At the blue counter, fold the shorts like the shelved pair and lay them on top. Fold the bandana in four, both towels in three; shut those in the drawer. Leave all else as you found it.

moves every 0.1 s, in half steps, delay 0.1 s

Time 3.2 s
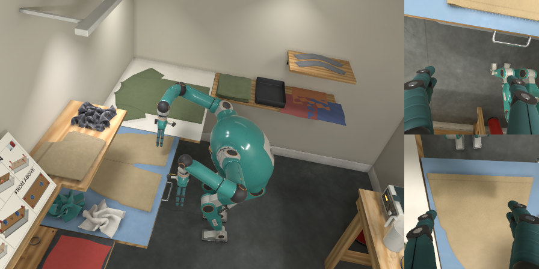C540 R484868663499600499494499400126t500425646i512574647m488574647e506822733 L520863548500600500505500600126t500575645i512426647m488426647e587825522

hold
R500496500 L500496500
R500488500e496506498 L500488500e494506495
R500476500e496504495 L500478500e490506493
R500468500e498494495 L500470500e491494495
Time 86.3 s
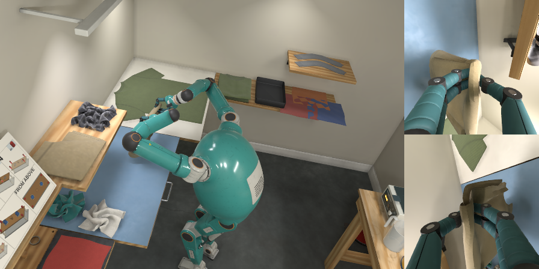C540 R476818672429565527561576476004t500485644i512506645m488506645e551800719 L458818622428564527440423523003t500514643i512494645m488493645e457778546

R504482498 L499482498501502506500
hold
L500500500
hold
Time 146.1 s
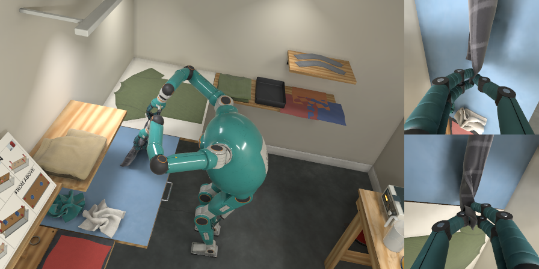C540 R467840676460591506410462478000t500497645i512507647m488500646e518795741 L456849610460591506590541487000t500509646i512498645m488498646e490800533

R534534495499500492500 L532532495499500492500
R536534495499500492500 L532532497499500492500
R536534495499500494500 L530532496499500492500
R534536495499500494500 L532532495499500492500
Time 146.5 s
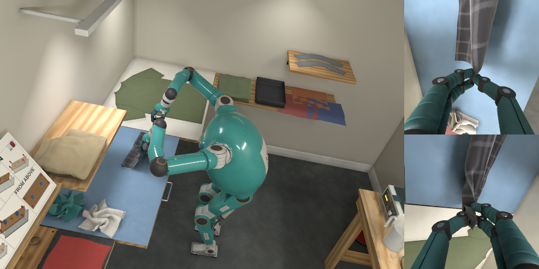C540 R473847675464593505408466479000t500497645i512507647m488500646e518797742 L463856609464593505592536487000t500509646i512498645m488498646e490802532

R534536495499500492500e503504506 L532532495499500494500
R534534495499500492500e503504506 L532532495499500494500
R536532495499500492500e501512506 L530530496499500492500
R536534495499500492500 L530530496499500492500
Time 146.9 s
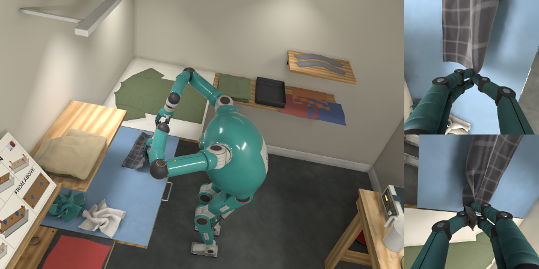C540 R482855674470595505407471479000t500497645i512507647m488500647e518800743 L470863608469595504594531487000t500509646i512498645m488498646e490806531

R534536495499500492500 L530530496499502492500
R534534495499500494500 L530528496499500494500
R536534495499500494500 L530528496499500494500
R536532495499500494500 L530526496499500494500
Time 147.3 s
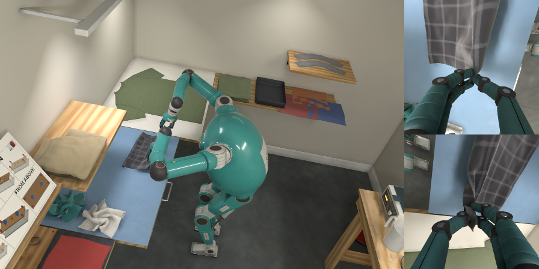C540 R489862673474596504405475479000t500497645i512507647m488500647e518803743 L476869607474596504595527486000t500509646i512498645m488498646e490808531

R536532495499500492500 L528524496499500494500
R536532495497500492500 L528524496499500492500
R536532495497500494500 L528524496499500492500
R538532494499500494500 L530524496499500494500
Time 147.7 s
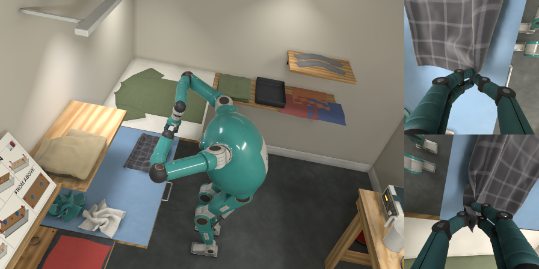C540 R497869671479598503404480479000t500497645i512507647m488500647e517807743 L483874607479598503597522486000t500509646i512498645m488498646e490811531

R538534494499500494500 L530524496499500494500
R536534495499500494500 L528524496499500494500
R536532495499500492500 L528524496499500494500
R536530495499500492500 L528524496499500494500
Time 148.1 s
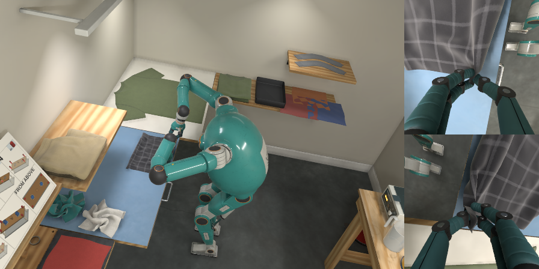C540 R505877670483598502404484479000t500498645i512507647m488501647e516812743 L489880606483598502598517486000t500509646i512498645m488498646e490814531

R529526494e500568498 L522518497499500494500
R520518497499500496500e510612500 L516514498
R508510501e510582500
R502504502500502500500
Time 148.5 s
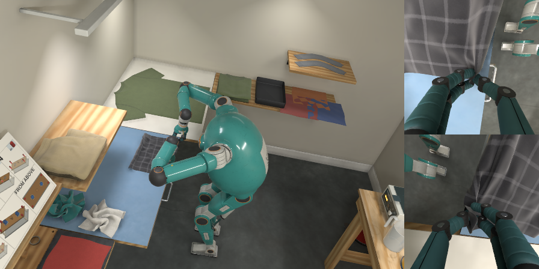C540 R510882669487599502403488479000t500498645i512507647m488501647e517826743 L494884605486599502598514486000t500509646i512498645m488498646e490817531

hold
hold
L500500500 E500501
E500515
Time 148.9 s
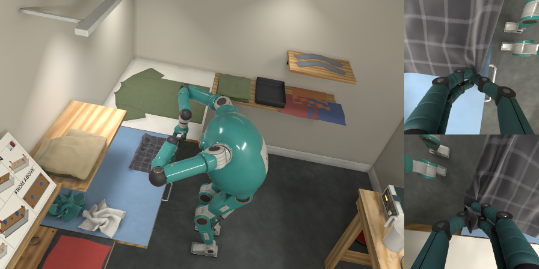C540 R510882670486599502403487480000t500498645i512507647m488501647e517829742 L493884605486599502598514486000t500509646i512498645m488498646e490817531

E500541
E500568
E500582
E500574
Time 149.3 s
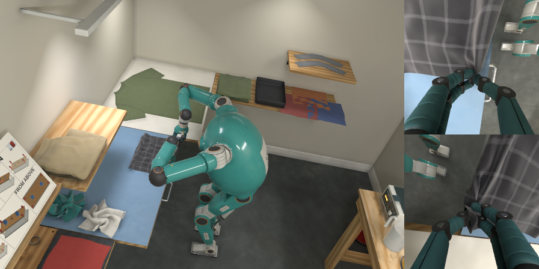C540 R510882669486599502403487480000t500498645i512507647m488501647e517829742 L493884605486599502598514486000t500509646i512498645m488498646e490817531

E500549
hold
hold
hold
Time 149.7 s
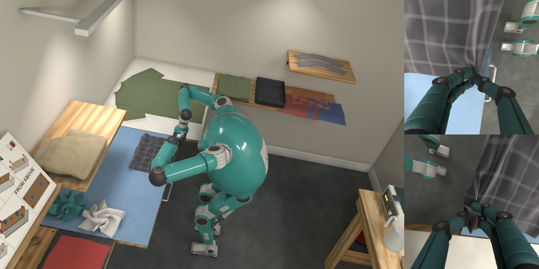C540 R510882669486599502403487480000t500498645i512507647m488501647e517829742 L493884605486599502598514486000t500509646i512498645m488498646e490817531

hold
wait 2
R504500499500500498500 L504500499499500496500
R508502499499500494500 L510502499499500494500
R514502498499500490500 L514502498499500492500
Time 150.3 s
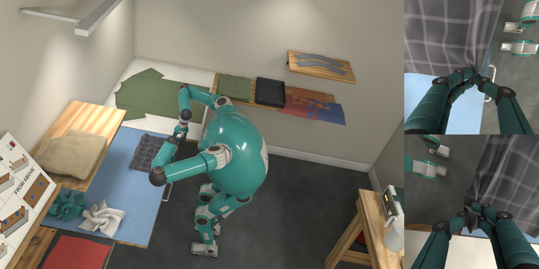C540 R511882669487599502403488480000t500498645i512507647m488501647e517829742 L494884605487599502598513486000t500509646i512498645m488498646e490817531

R518502497498500488500 L518502497499500490500
R518502497498500488500 L520500497499500490500
R518504497498500486500 L520502497498502488500
R520504497498500486500 L520502497498502488500
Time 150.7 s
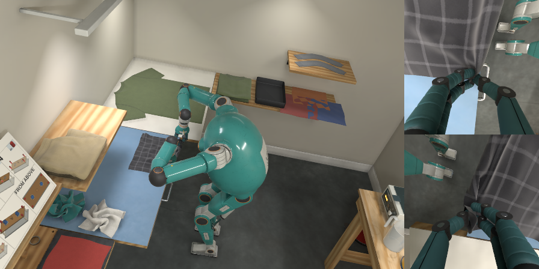C540 R515883669496600501402496480000t500498645i512507647m488501647e518830743 L498884604495600501599505486000t500509646i512498645m488498646e490818531

R520504497496498488500 L520502497498500488500
R518502499496498488500 L520502497498500488500
R518502499498500486500 L520502497499500490500
R514502498498500488500 L516502498499500492500
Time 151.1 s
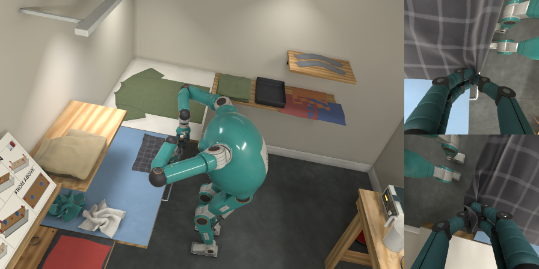C540 R519883668504600499402504479000t500498645i512507647m488501647e518831743 L502884604503600500599497485000t500509646i512498645m488498646e490818531

R510502499499500492500 L512502496499500494500e501496496
R506502499 L506502497499500496500e502494498
L502500500
hold
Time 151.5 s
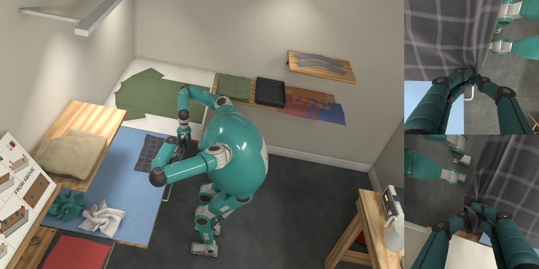C540 R521884668510599498403510479000t500498645i512507647m488501647e519832743 L505885603507600499599493485000t500509646i512498645m488498646e490818531

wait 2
Lt500480489i500512494m500513493
L500498498t500494495i500498498m500499497
L500496498t500509499i500484501m500485500
Lt500514500i500481502m500482501
L500498498t500516501i500481502m500480501
